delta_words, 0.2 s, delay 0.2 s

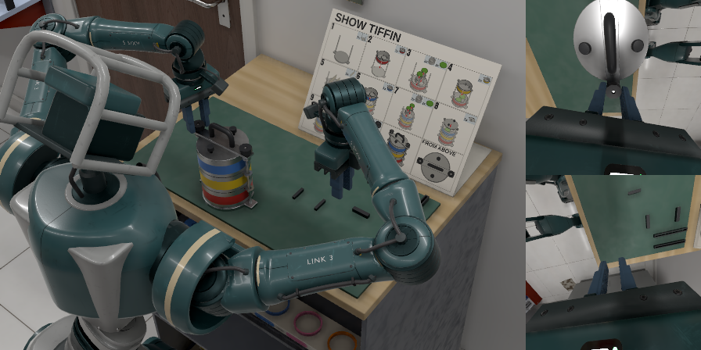R 93 979 1016, 0 100 0, 63 0 77, 20. L -196 999 1252, 0 100 0, -81 0 -58, 26. Base. Camera 1177, -4 68 73, 100 6 0

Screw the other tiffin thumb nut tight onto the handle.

R right 0 L right 1 near 1 cw 50 close 12
